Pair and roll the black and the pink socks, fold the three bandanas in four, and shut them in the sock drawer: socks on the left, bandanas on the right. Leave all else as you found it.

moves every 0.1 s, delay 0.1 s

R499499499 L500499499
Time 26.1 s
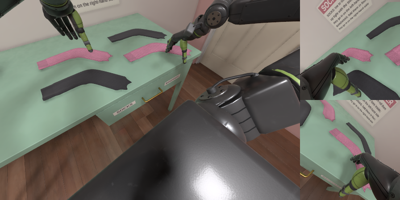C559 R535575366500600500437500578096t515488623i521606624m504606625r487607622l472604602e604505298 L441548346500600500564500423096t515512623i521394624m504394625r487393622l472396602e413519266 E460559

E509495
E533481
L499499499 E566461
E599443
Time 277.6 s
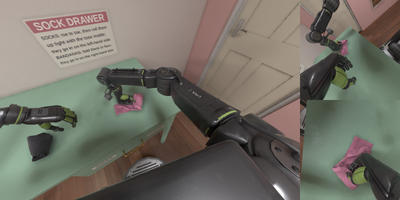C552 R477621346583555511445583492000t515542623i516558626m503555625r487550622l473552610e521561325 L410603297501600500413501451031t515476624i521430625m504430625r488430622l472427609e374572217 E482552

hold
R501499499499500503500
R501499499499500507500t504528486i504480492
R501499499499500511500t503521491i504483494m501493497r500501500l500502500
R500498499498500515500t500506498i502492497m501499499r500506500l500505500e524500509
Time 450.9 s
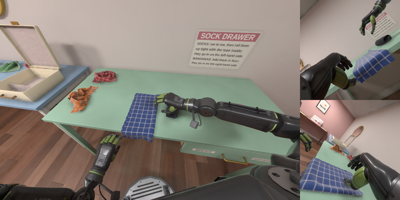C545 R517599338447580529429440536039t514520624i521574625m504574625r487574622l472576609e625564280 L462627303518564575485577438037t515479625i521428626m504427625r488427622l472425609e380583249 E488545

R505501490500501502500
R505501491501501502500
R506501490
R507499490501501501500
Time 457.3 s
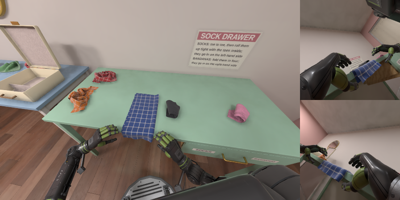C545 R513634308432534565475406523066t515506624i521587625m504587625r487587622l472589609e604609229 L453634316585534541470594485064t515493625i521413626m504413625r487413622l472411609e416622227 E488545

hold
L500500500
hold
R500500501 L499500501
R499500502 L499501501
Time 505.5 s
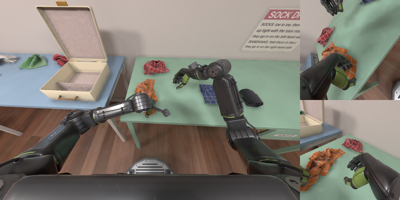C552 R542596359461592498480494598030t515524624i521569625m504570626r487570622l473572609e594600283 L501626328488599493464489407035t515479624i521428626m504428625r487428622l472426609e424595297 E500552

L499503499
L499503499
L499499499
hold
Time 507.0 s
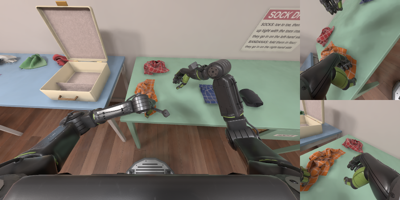C552 R542596359461592498480494598030t515524624i521569625m504570626r487570622l473572609e594600283 L501627328488599494464490407035t515479624i521428625m504428625r487428622l472426609e424595296 E500552

L498502493
L497502491
L497502489
L497502489i501502500
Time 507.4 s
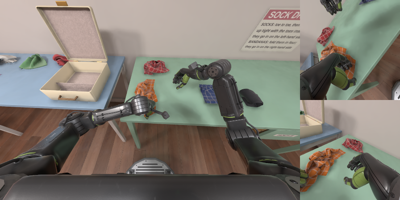C552 R542596359461592498480494598030t515524624i521569625m504570626r487570622l473572609e594600283 L501627326489599494464491407036t515479624i521427625m504428625r487428622l472426609e424596296 E500552

L497502489
L496502489
L496502489
L497502489
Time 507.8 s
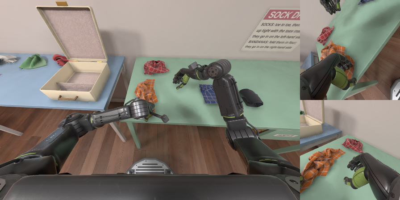C552 R542596359461592498480494598030t515524624i521569625m504570626r487570622l473572609e594600283 L500627322489599494464491407035t515479624i521428625m504428625r487428622l472426609e423597294 E500552

L497501489
L497501489
L497502490
L497502490i499501500
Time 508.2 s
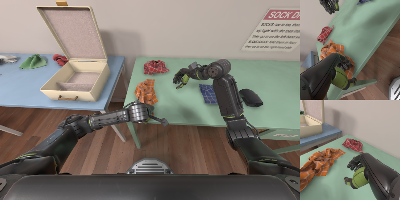C552 R542596359461592498480494598030t515524624i521569625m504570626r487570622l473572609e594600283 L499627318489599494464490407035t515479624i522428625m504428625r487428622l472426609e422598293 E500552

L497501489
L497501490
L497501491
L497502492
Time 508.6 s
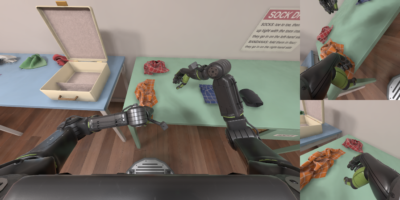C552 R542596359461592498480494598030t515524624i521569625m504570626r487570622l473572609e594600283 L498627314488599494464490407035t515479624i520429625m504428625r487428622l472426609e421599292 E500552

L498502493
L498501494
hold
Li501500500
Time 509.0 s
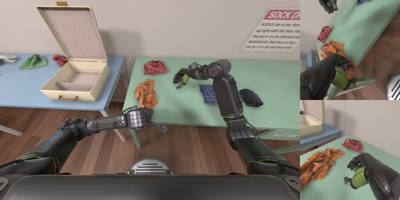C552 R542596359461592498480494598030t515524624i521569625m504570626r487570622l473572609e594600283 L498627312488599494464490407035t515479624i520429625m504428625r487428622l472426609e421599291 E500552

Li501500500
Li501500501
hold
Lt500501500i501498501m500498500r500498500l500498500
L499501497
L498501497t500504500i501494500m500496500r500496500l501496500
L497500496i500494500
L497499495t500505500i500491499m500495500r500495499l500495500
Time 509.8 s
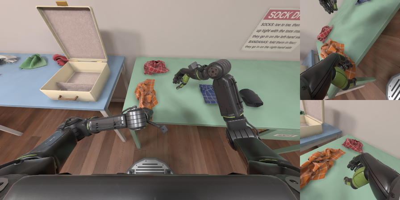C552 R542596359461592498480494598030t515524624i521569625m504570626r487570622l473572609e594600283 L498626312488599494464490407038t515480624i522427626m504426625r487426622l472424609e421599291 E500552

L496498496501501499500
L495498496503502498500t500505500i500492499m500496500r500495500l500496500
L494499496506503495500i500498500
L493500496508504493500t500504500i499499500m500496500r500496500l500496500
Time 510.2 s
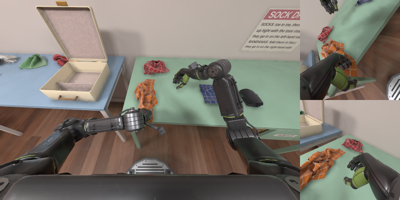C552 R542596359461592498480494598030t515524624i521569625m504570626r487570622l473572609e594600283 L496626311490599496463492408050t515485624i522418625m504421625r487421621l472419609e418599290 E500552

L492501496509505492500
L492502496509506492500t500504500i500498500m500496500r500496500l500497500
L493503496510506492500l500498500
L494503497510505491500
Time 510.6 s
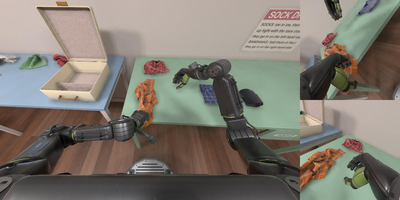C552 R542596359461592498480494598030t515524624i521569625m504570626r487570622l473572609e594600283 L494627310501600509456509411057t515489624i521417625m504417625r487417621l472414609e407599282 E500552

L495503498510504492500
L496503498511504493500
L497503498511504493500
L497504499511504493500
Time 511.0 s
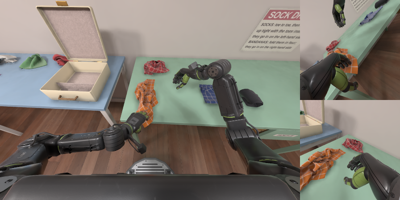C552 R542596359461592498480494598030t515524624i521569625m504570626r487570622l473572609e594600283 L492628310514596524452528417060t515491624i521415625m504416625r487415622l472413609e397598272 E500552

L497504499511504493500
L498504499511504493500
L498504499511504492500
L498504500511504492500t500498500i500501500r500503500l500502500e491498482
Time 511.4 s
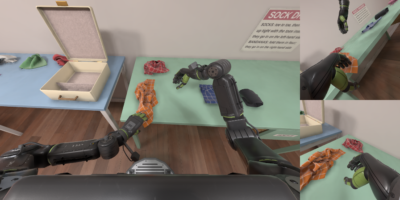C552 R542596359461592498480494598030t515524624i521569625m504570626r487570622l473572609e594600283 L491630310526589538451546426060t515491624i521415625m504416625r487415622l472413609e391597263 E500552

L499504500511503493500t500493500i500503500m500501500
L501503500510502493500t500495500i500505500m500505500r500504500l500504500
L501502501510501493500t500492500m500502500r500503500l500503500
L501502502510501493500t501484498i499509499m500505499r500504500l500504500
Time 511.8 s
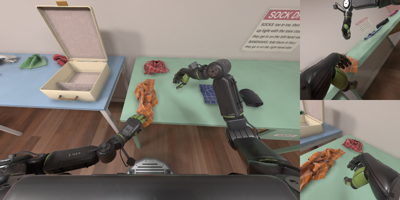C552 R542596359461592498480494598030t515524624i521569625m504570626r487570622l473572609e594600283 L492631311536580549453560436056t515487624i521417625m504416625r487417622l472415609e388597255 E500552

L501502501507501495500t500497500i500502500m500501500
L501501500505500497500t501491499i500506500m500505500
Lt499508501i500498501m500501501
L501499499501500499500
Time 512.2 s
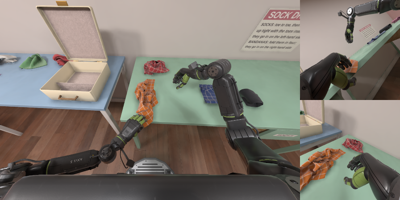C552 R542596359461592498480494598030t515524624i521569625m504570626r487570622l473572609e594600283 L492632312543569558458572445041t515478624i521424625m504421625r487421622l472419609e389600249 E500552

hold
hold
L501499501t500501500m500501500r500501500l500501500
L503498503t501500500r500503500l500503500
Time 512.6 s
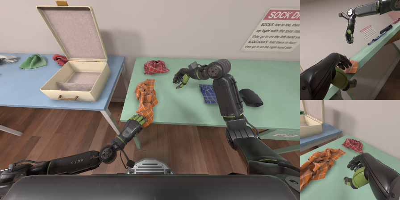C552 R542596359461592498480494598030t515524624i521569625m504570626r487570622l473572609e594600283 L492632312544568558459573445047t515484624i521422625m504422626r487421622l472419609e389600249 E500552

L506497505t501494500i500503500m500502500
L508496506t500495500i500505500m500505500r500505500l500504500
L506496504t500499500i500502500m500502500l500503500
L502497501t500492499i500505499m500504499r500505500l500505500
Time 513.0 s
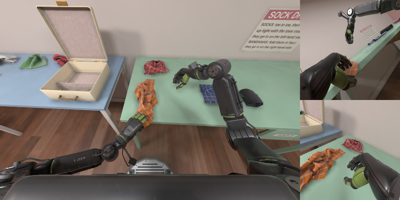C552 R542596359461592498480494598030t515524624i521569625m504570626r487570622l473572609e594600283 L495631314544568558459573445041t515480624i521425626m504424626r487425622l472423609e391602251 E500552

L500497499t500497500i500505500m500505500
L500496499t500497500r500505500l500505500
L501496499t500498500i500504500m500504500l500504500
L501497499t500497500i500505500m500505500r500506500l501505500
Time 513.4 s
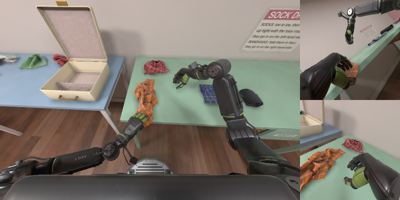C552 R542596359461592498480494598030t515524624i521569625m504570626r487570622l473572609e594600283 L495630315544568558459573445031t515476624i521430625m504430625r487430622l472428609e392602252 E500552

L500498499i500505500m500505500l501504500
L499498498t500497500i500504500m500505500r500506500l500505500
L499497498t500497500i500505500m500505500l500504500
Lt500491500i500505500m500505500r500505500l500505500
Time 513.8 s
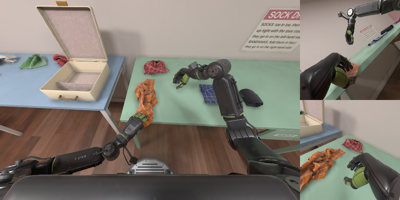C552 R542596359461592498480494598030t515524624i521569625m504570626r487570622l473572609e594600283 L495629315544568558459573445023t515473624i521436625m504435625r487436622l473433609e392602252 E500552

L499498498t500497500i500505500m500505500l500504500
L499498498t500497500i500505500m500505500r500505500l500505500
L499497498t500497500i500505500m500505500l500504500
L500497498i500503500
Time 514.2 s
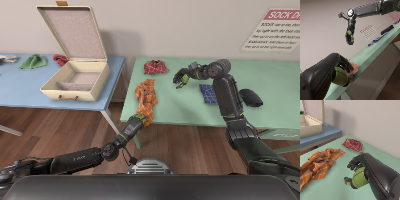C552 R542596359461592498480494598030t515524624i521569625m504570626r487570622l473572609e594600283 L495629314544569558459573445012t515468624i521441625m504440625r487441622l472438609e391602252 E500552

L500498498t500496500
Lt500497500i500501500r500502500l500502500
Lt500494498i500505499m500503499r500507500l500507500
Lt499496500i500505500m500505500r500505500l500505500
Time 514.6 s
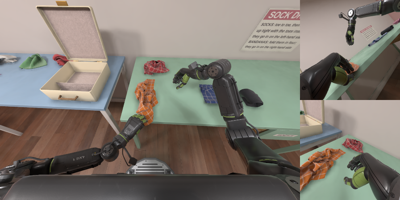C552 R542596359461592498480494598030t515524624i521569625m504570626r487570622l473572609e594600283 L495628314544568558459573445004t516464624i521444626m504445625r487444622l472442609e391601251 E500552

Li500505500m500505500r500506500l500506500
Lt500497501i500506499m500505500r500504499l500504500
Lt500494500i500507498m500506500
Lt500492499
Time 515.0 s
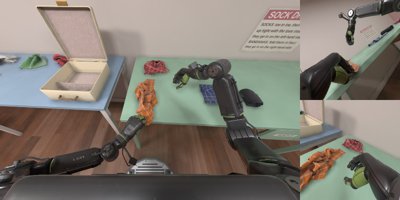C552 R542596359461592498480494598030t515524624i521569625m504570626r487570622l473572609e594600283 L495628314544568558459573445000t515463625i521448626m504449626r487451622l472449610e391601251 E500552

Lt501491498m500503499
Lt502478492i499512495m501506496
Lt504466485i498518492m501510494
Lt505461480i497521490m502512493
hold
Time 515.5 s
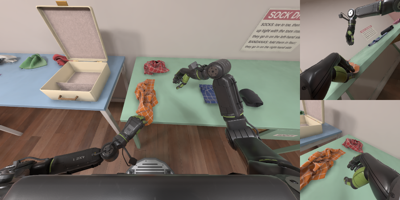C552 R542596359461592498480494598030t515524624i521569625m504570626r487570622l473572609e594600283 L495628314544568558459573445000t515463626i523449626m503450626r487453621l472451610e391601252 E500552

hold
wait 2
L500493498
L500486498i498522489
L499475501500499500500e495492510
